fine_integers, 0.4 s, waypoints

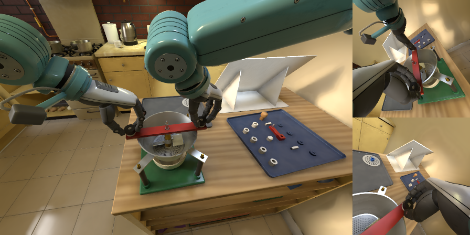R 440 -61 1057, 0 1 -100, 56 -83 -1, 20, tips 11 29 124, 24 63 125, 6 64 125. L 400 133 1058, -1 0 -100, -57 83 0, 22, tips 16 -27 124, 24 -64 125, 6 -64 125. Base. Camera 180 3 1300, 74 2 -67, 3 -100 0
43981,-6054,105654,-29998,-9125,13,2023,1056,2852,12371,2409,6342,12541,592,6407,12535,39962,13296,105776,9274,-29954,3,2162,1577,-2732,12407,2422,-6378,12517,611,-6411,12461,0,0,0

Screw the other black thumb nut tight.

44046,-5979,105690,-31304,2369,-45,497,2145,4585,11852,2265,5470,12277,581,5488,12162,39967,13226,105902,-2331,-31290,-40,584,1531,-4091,12010,2265,-5649,12329,608,-5988,12356,10,-60,2
